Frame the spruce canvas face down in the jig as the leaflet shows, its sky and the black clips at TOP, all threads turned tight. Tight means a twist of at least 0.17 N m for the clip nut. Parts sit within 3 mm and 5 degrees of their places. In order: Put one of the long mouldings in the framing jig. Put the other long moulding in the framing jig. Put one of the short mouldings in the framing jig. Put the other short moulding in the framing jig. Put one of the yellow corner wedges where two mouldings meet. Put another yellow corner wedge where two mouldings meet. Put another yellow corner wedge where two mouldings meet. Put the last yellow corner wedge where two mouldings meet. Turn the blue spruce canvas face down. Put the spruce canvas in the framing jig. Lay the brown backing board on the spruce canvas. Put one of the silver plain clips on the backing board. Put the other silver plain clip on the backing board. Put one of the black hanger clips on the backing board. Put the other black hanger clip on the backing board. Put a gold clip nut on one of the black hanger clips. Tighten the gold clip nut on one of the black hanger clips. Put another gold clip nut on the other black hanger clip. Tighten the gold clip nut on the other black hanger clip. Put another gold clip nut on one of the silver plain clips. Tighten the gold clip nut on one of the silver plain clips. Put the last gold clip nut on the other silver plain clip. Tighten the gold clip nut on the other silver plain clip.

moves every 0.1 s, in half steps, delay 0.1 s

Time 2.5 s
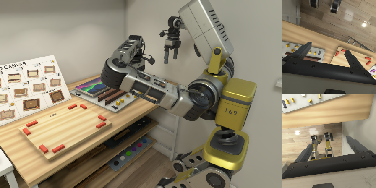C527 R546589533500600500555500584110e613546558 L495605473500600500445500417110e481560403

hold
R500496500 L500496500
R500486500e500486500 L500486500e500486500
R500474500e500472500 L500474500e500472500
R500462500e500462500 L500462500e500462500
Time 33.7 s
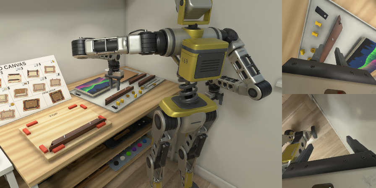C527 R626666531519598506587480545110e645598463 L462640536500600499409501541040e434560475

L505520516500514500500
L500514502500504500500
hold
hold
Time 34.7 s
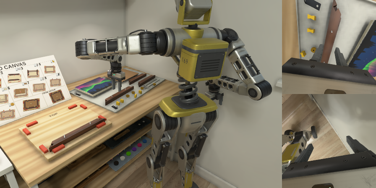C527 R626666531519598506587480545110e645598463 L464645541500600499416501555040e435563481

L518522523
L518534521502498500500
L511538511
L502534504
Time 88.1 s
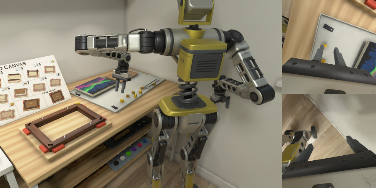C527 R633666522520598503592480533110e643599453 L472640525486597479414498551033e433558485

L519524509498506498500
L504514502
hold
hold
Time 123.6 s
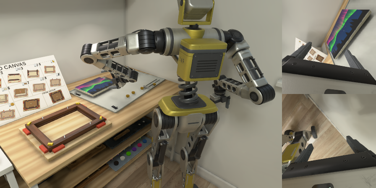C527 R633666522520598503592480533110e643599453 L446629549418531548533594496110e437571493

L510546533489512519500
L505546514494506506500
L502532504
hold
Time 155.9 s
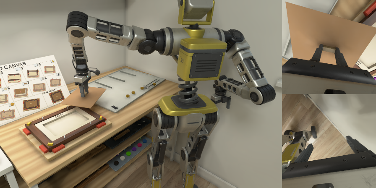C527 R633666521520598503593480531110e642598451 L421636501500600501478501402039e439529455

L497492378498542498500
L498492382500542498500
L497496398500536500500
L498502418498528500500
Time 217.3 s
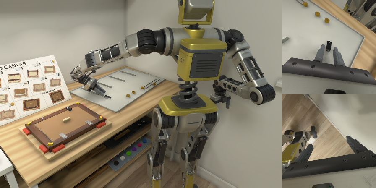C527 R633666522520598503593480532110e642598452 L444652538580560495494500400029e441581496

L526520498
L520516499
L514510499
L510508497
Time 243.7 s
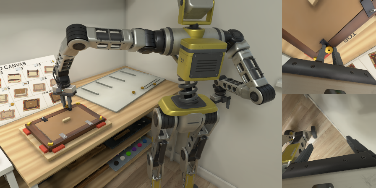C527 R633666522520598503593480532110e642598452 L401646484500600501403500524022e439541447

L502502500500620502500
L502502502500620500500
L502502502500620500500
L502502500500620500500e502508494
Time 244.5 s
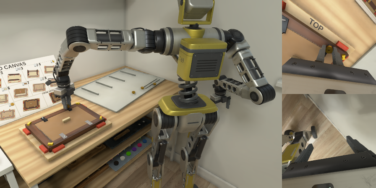C527 R633666522520598503593480532110e642598452 L401646484500600500541500591022e439543446

hold
hold
hold
L502502500502500500510
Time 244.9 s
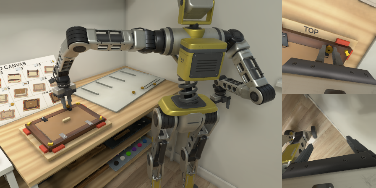C527 R633666522520598503593480532110e642598452 L401646484500600500559500581022e439543446

L502502500502500500509
L498502500
L498500500
L500500500500474500500
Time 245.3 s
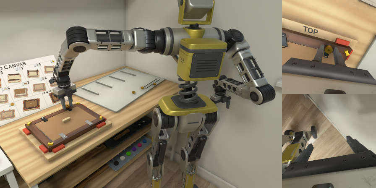C527 R633666522520598503593480532110e642598452 L402646484500600501560499580031e439543446

L500500500500430500500
L500500500500396498500
L500500500500386498500e500500500
L500500500500386500500
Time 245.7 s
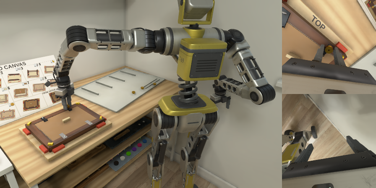C527 R633666522520598503593480532110e642598452 L402646484500600501509499600031e439543446

L500498500500386500500
L500500500500384498500
L500500500500384498500
L500500500500386500500
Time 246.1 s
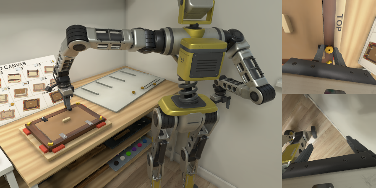C527 R633666522520598503593480532110e642598452 L402646484500600501431499573031e439542447

L500500502500386500500
L500500500500384498500e502500498
L500500500500384498500
L500498500500386500500
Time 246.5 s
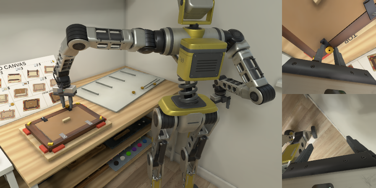C527 R633666522520598503593480532110e642598452 L402646484500600501400500497031e439541447

L500500500500386500500
L500500500500384498500
L500500500500384498500
L500500500500386498500
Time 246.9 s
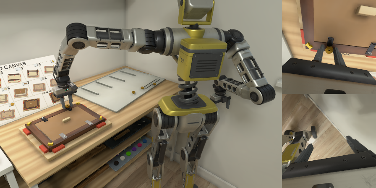C527 R633666522520598503593480532110e642598452 L402646484500600501436501423031e439541448

L500500500500386500500
L500500500500384500500
L500500500500384500500
L500500500500386500500e500500500
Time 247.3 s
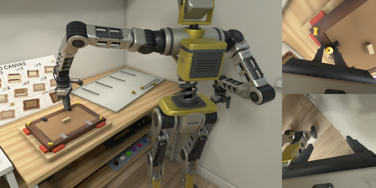C527 R633666522520598503593480532110e642598452 L402646484500600501515501401031e438539450

L500500500500386500500
L500498500500386498500
L500500500500384498500
L500500500500384500500
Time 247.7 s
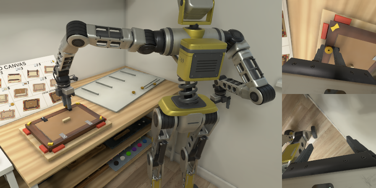C527 R633666522520598503593480532110e642598452 L401646484500600500584500445031e438539450

L500500500500386500500
L500500500500412500469
L500500500500456500500
L500500500500488500500
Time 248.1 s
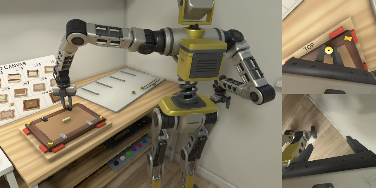C527 R633666522520598503593480532110e642598452 L401646484500600501599500514023e438538452

L502500500500498500500
L502500500500526500500
L502500500500570500500
L502500500500602500500
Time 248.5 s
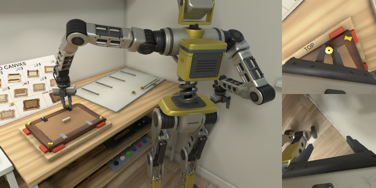C527 R633666522520598503593480532110e642598452 L401646484500600501600500501023e438538452

L502500500500614500500
L500500500500616500500
L500500500500616500500e503506490
L500500500500614500500
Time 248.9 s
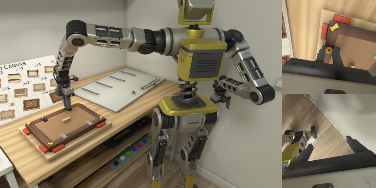C527 R633666522520598503593480532110e642598452 L401646484500600500569500427023e438538451

L500500500500614500500
L500500500500616500500
L500500500502616500500
L500500500502614500500
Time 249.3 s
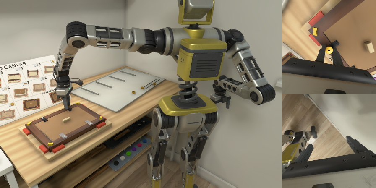C527 R633666522520598503593480532110e642598452 L401646484500600500480500402023e438540449

L500500502500614500500
L500500502500616500500
L500500502502616500500e503508490
L500500502502616500500
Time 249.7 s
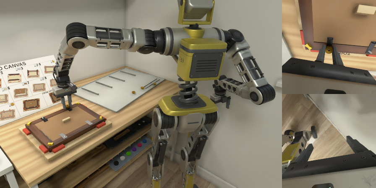C527 R633666522520598503593480532110e642598452 L401646484500600500419500441023e438540449

L500500502502614500500
L500500502500614502500
L502500502500616502500
L502500502500616500500
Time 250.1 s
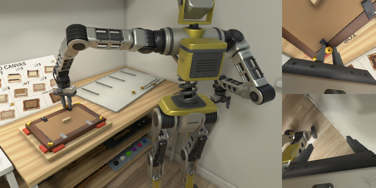C527 R633666522520598503593480532110e642598452 L401646484500600500402500521023e439542447

L502500502500616500500
L502500502500616500500
L502500502502614500500
L502502502500614500500e503508492
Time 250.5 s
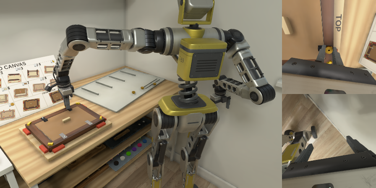C527 R633666522520598503593480532110e642598452 L401646484500600500451500587022e439542447

L502502502500616500500
L502502502500616500500
L502502500502616500500
L502502500502590500500
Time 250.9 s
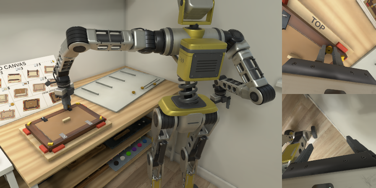C527 R633666522520598503593480532110e642598452 L401646484500600500542500591023e439543446

L502500500500544500500
hold
hold
L502500500500500500510
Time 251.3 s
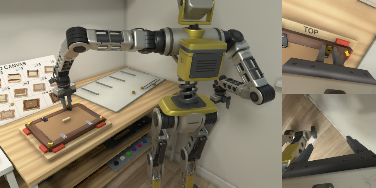C527 R633666521520598503593480532110e642598452 L401646484500600501559500580022e440543446

L502500500500500500509
hold
hold
L500500500500492500500
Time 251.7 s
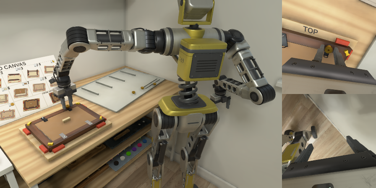C527 R633666522520598503593480532110e642598452 L402646484500600501560500580031e440543446

L500500500500452498500
L500500500500410498500
L498500500500390500500
L500500500500386500500
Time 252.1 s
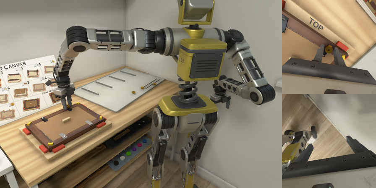C527 R633666522520598503593480532110e642598452 L401646484500600501510499600031e439543446

L500500500500384500500e500498500
L500500500500384500500
L500500500500386500500
L502500500500386498500
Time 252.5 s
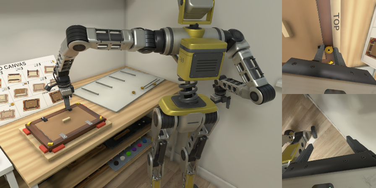C527 R633666522520598503593480532110e642598452 L402646484500600501432499573031e439542447

L500500502500386498500
L500500500500384500500
L500500500500384500500e500500500
L500500498500386500500
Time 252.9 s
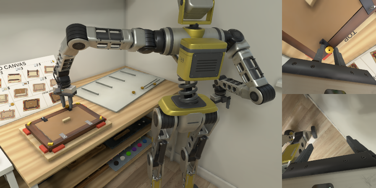C527 R633666522520598503593480532110e642598452 L402646485500600501400500497031e439541448

L500500498500386498500
L500500500500384498500
L500500502500384500500
L500500500500386500500
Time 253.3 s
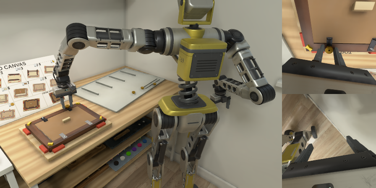C527 R633666522520598503593480532110e642598452 L402646484500600500436500423031e438540449

L500498500500386500500
L500498500500384500500
L500500500500384500500e500500500
L500500500500386498500
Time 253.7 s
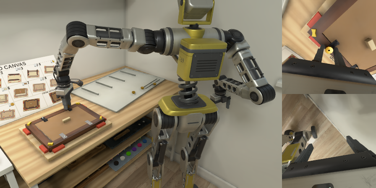C527 R633666522520598503593480532110e642598452 L402646484500600500504500400031e438539449

L500500500500386498500
L500500500500384500500
L500500500500384500500
L500500500500386500500
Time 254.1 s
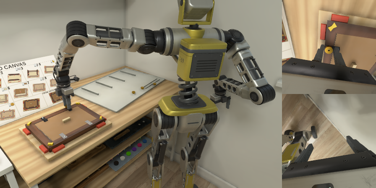C527 R633666522520598503593480532110e642598452 L402646484500600500578500437031e438539450

L500500500500386500500
L500500500500394500469
L500500500500432500500
L502500500500474500500
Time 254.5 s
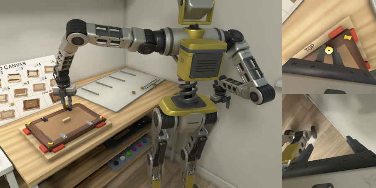C527 R633666522520598503593480532110e642598452 L401646484500600500599500513023e438538452

hold
L502500500500508500500
L502500500500548500500
L502500500500590500500
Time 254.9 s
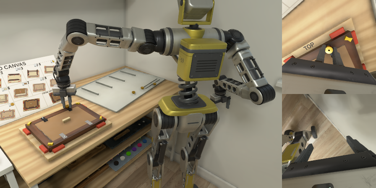C527 R633666522520598503593480532110e642598452 L401646484500600501600500509023e438538452

L502500500500610500500e501508492
L500500500500614500500
L500500500500616500500
L500500500500616500500
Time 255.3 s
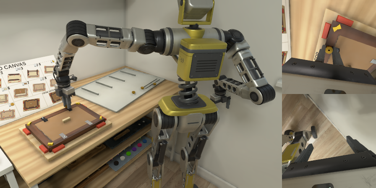C527 R633666522520598503593480532110e642598452 L401646484500600500576500435023e438539450

L500500500500614500500
L500500500500614500500
L500500502500616500500
L500500502502616500500
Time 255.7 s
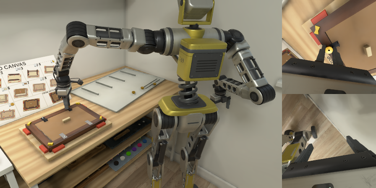C527 R633666522520598503593480532110e642598452 L401646484500600500502500400023e438539450

L500500502502614500500e503508490
L500500502502614500500
L500500502500616500500
L500500502500616500500
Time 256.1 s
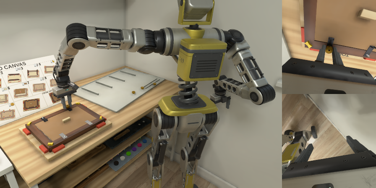C527 R633666521520598503593480532110e642598452 L401646484500600500419500441023e439541448

L500500502500616500500
L500500502502614500500
L502500502502614500500
L502500502500616502500
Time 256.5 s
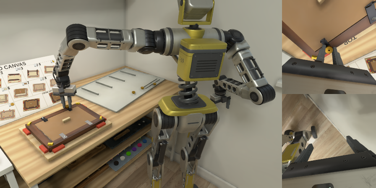C527 R633666521520598503593480532110e642598452 L401646484500600500401500510023e439541448

L502500502500616502500
L502500502500616500500
L502500502500616500500e501512492
L502500502500614500500
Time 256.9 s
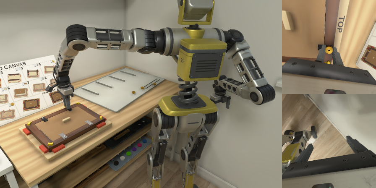C527 R633666522520598503593480532110e642598452 L401646484500600500451500587022e439542446

L502500502500614500500
L502500502500616500500
L502500500500616500500
L502500500500608500500
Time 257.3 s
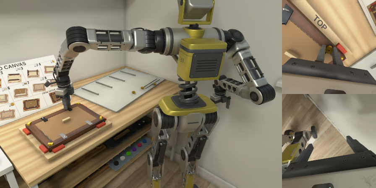C527 R633666522520598503593480532110e642598452 L401646484500600500523500597022e439543446

L502500500500568500500
hold
L502500500500504498500
hold
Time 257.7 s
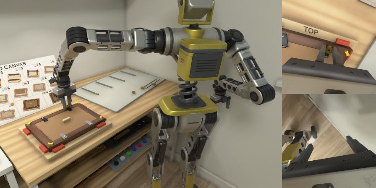C527 R633666522520598503593480532110e642598452 L401646484500600500560500580023e439543446

hold
L502500500502500500510
L502500500502500500509
hold
